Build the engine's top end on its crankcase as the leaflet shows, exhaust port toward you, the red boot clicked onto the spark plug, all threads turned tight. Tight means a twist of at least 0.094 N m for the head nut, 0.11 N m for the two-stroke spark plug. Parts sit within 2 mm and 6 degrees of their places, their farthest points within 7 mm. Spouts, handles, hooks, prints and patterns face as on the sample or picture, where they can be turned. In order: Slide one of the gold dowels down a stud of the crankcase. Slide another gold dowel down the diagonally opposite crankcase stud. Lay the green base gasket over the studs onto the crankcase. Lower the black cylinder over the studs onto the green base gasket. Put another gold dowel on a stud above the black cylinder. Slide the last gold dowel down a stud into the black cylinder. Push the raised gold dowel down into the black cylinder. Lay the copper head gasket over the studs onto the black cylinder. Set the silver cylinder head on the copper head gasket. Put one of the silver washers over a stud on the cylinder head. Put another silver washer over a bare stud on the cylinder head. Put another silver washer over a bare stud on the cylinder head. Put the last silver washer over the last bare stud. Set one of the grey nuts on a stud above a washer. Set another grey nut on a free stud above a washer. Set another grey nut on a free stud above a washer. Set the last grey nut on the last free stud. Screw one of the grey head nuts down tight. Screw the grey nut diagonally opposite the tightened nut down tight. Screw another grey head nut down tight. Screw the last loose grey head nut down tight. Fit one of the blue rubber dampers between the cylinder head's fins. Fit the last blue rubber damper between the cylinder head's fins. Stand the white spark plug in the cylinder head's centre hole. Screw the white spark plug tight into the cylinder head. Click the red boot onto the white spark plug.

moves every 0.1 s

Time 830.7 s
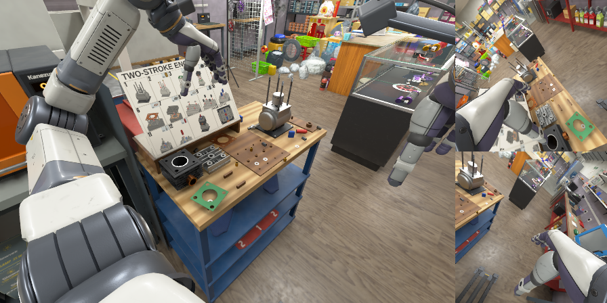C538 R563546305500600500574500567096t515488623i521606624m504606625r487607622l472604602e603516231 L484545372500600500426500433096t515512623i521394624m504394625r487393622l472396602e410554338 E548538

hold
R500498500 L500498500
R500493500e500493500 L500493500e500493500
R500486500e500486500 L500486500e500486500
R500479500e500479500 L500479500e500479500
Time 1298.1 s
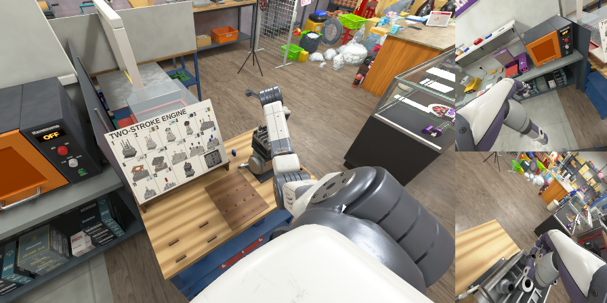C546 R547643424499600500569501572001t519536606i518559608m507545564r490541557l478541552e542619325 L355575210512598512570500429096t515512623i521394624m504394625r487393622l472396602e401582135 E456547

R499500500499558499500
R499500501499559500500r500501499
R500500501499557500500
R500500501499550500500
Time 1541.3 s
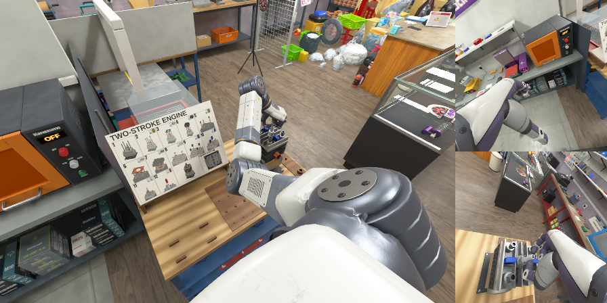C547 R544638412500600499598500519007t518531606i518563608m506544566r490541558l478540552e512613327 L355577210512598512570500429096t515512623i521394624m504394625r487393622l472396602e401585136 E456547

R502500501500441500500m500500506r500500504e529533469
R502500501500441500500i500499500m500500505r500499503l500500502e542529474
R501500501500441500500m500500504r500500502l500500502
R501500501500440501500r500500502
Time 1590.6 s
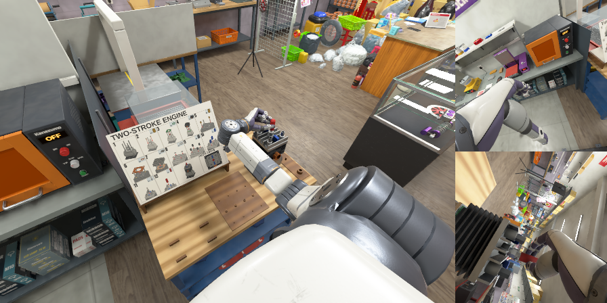C546 R542634413596527509492497600011t511536623i522561625m506563625r490543556l478542551e546623320 L355577210512598513570500429096t515512623i521394624m504394625r487393622l472396602e401585137 E456547

R501515500498500507500
R501516500498500507500
hold
hold
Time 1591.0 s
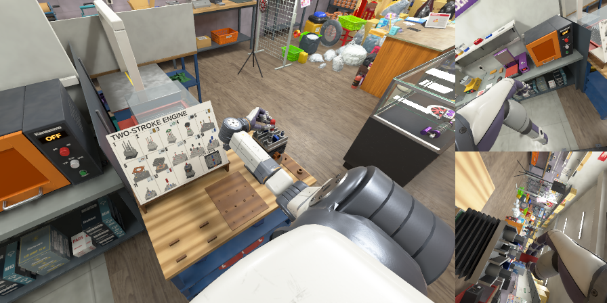C546 R542634413593534509492495600011t510536623i522561625m506563625r490543556l478542551e547624319 L355577210512598513570500429096t515512623i521394624m504394625r487393622l472396602e401585138 E456547

R500514501
R500512501
R501510501
R501507501
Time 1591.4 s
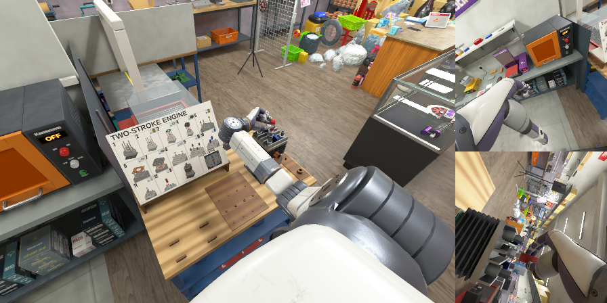C546 R542634413593535509492495600011t511536623i522561625m507563625r490543556l478542551e546624319 L355577210512598513570500429096t515512623i521394624m504394625r487393622l472396602e401585137 E456547

R500504501
R500502501
R500500501
R500499501
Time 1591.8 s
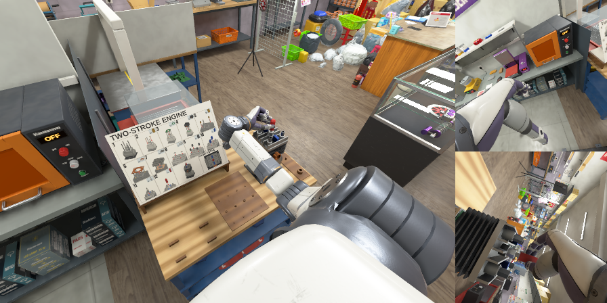C546 R542633412593535508492497600011t512535623i522561625m507562625r490543556l478542551e546624318 L355577210512598512570500429096t515512623i521394624m504394625r487393622l472396602e401584136 E456547

R500499501
hold
hold
R500498501
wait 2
R500497501
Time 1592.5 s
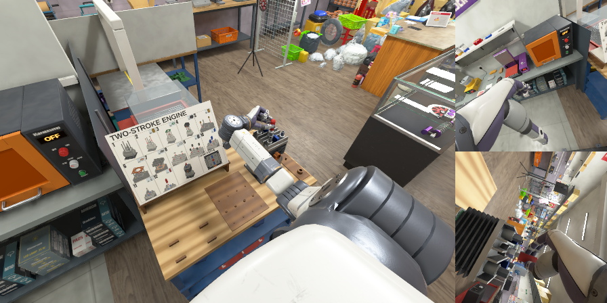C547 R542633412593536508492498600011t514535624i522561625m507562625r490543556l478542551e547624318 L355577210512598512570500429096t515512623i521394624m504394625r487393622l472396602e401584136 E456547

R500496501t510552461
hold
hold
R500500500500500500500
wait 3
R500500500
hold
hold
Rt510551462
Rt505540477i498479491m498479489
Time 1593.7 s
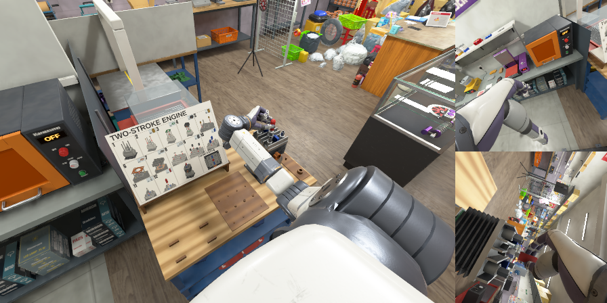C547 R542633412593536508492498600011t513535623i522561625m508562625r490543556l478542551e547624318 L355577210512598512570500429096t515512623i521394624m504394625r487393622l472396602e401584136 E456547

Rt501513496i500494498m499493498
Rt500499500i499501500m499501500
Rt499497500i499504500m499503500
Rt499495499i499505500m499505500
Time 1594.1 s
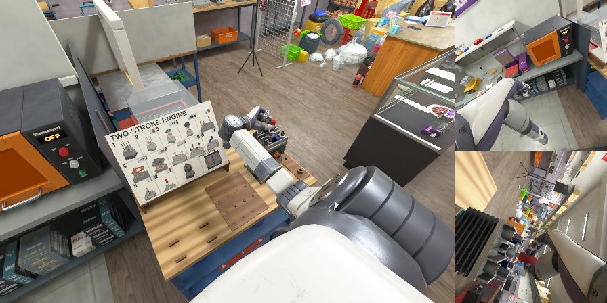C546 R542633412593536508492498600018t513532624i523564625m508565625r490543556l478542551e547624318 L355577210512598512570500429096t515512623i521394624m504394625r487393622l472396602e401585136 E456547

Rt501488500i500511500m499510500r500500503l500499501
Rt501490500i500507500m498507500r500498506l501498505
Rt502495501i501502500m499502500r500496505l501499504
Rr500498505l500500504
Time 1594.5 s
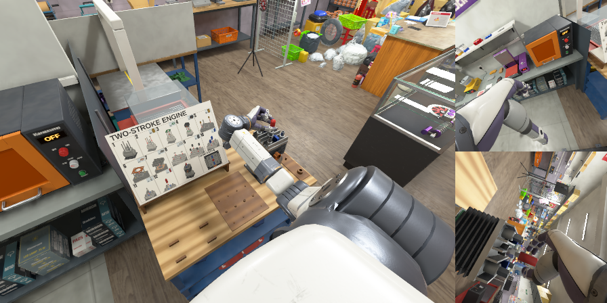C546 R542633412593536508492498600034t514522624i523571625m507572625r490540561l478540555e547624318 L355577210512598512570500429096t515512623i521394624m504394625r487393622l472396602e401585136 E456547

Rt501501500r500501503l501499504
Rr500501503l501499504
Rt500501500r500500502
hold
Rr500499501
hold
Rt500499500i500501500m500501500
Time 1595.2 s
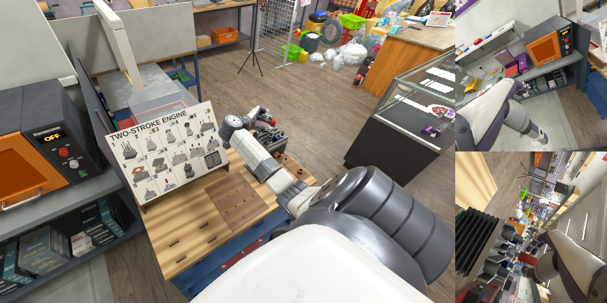C546 R542633412593536508492498600032t515523624i524570625m507571625r490540566l479539559e547624318 L355577210512598512570500429096t515512623i521394624m504394625r487393622l472396602e401585136 E456547

R498496500t500487500i500513500m500513500
R494489500501500500500t500486500i500514500
R487480499m500510500
R480472498
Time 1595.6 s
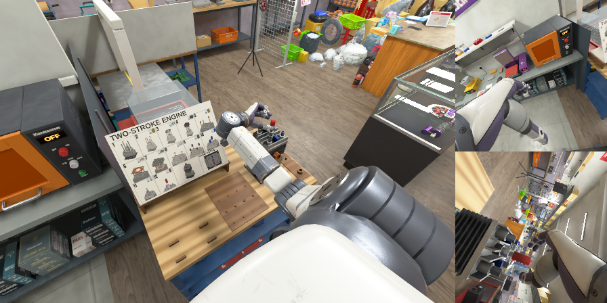C547 R539628412593536508492497600058t515510624i524584625m507584626r490540566l479539559e545623319 L355577210512598512570500429096t515512623i521394624m504394625r487393622l472396602e401585136 E456547

R474466498
R470462498
R469462497
R470461497
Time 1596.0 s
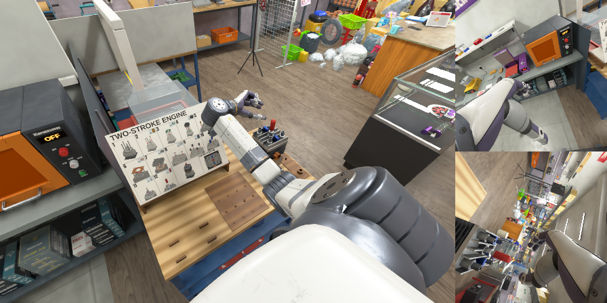C546 R528614411593536508492497600060t515509624i524584625m507584626r490540566l479539559e537621323 L355577210512598512570500429096t515512623i521394624m504394625r487393622l472396602e401584136 E456547

R473464497
R477469498
R482477498501500500500
R488485499
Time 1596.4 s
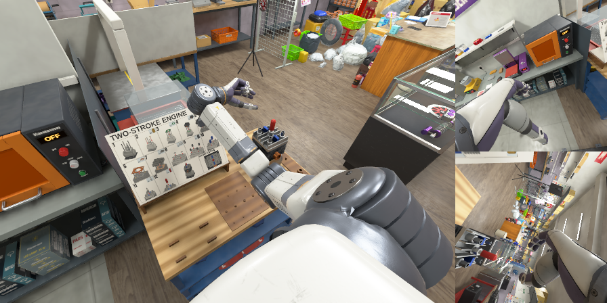C546 R520603410593536509492496600060t515509624i524584625m507584626r490540566l479539559e529617328 L355577210512598512570500429096t515512623i521394624m504394625r487393622l472396602e401584136 E456547

R494492500
hold
R500499500
hold
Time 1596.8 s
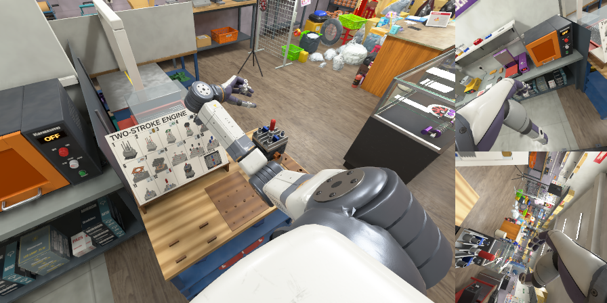C547 R519602410593536509492496600060t515509624i524584625m507584626r490540566l479539559e528616328 L355577210512598512570500429096t515512623i521394624m504394625r487393622l472396602e401585136 E456547

hold
hold
hold
hold
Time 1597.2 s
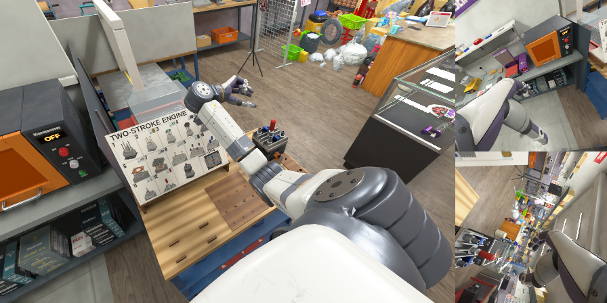C546 R519602410593536509492496600060t515509624i524584625m507584626r490540566l479539559e528616328 L355577210512598512570500429096t515512623i521394624m504394625r487393622l472396602e401585136 E456547

hold
hold
hold
hold
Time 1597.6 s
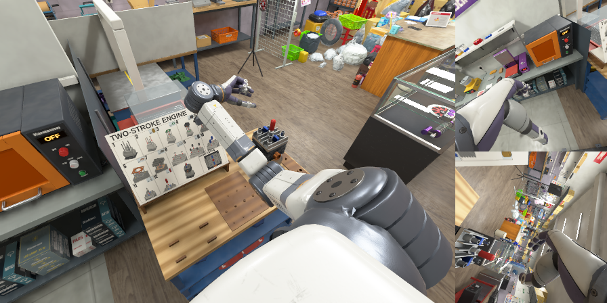C546 R519602410593536509492496600060t515509624i524584625m507584626r490540566l479539559e528616328 L355577210512598512570500429096t515512623i521394624m504394625r487393622l472396602e401585136 E456547

done
